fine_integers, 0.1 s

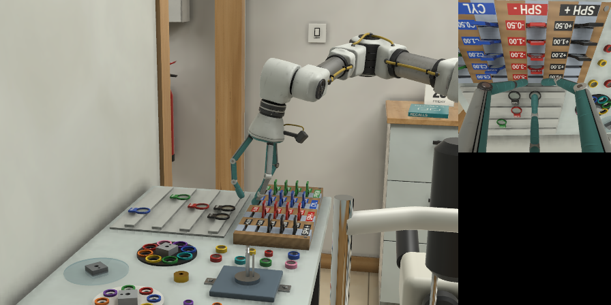R 594 -88 70, 21 3 -98, 43 90 12, 33, tips 0 -23 199, 20 11 199, -19 11 199. Base. Camera 244 1353 542, 26 -93 -24, -96 -27 0
59369,-8790,7039,6642,28644,1140,3267,0,-2300,19914,1963,1150,19944,-1937,1135,19901,0,0,0

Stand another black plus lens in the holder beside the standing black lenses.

63397,-10871,6575,6543,27750,1381,3347,0,-2306,19911,1977,1146,19938,-2012,1215,19900,10,13,1
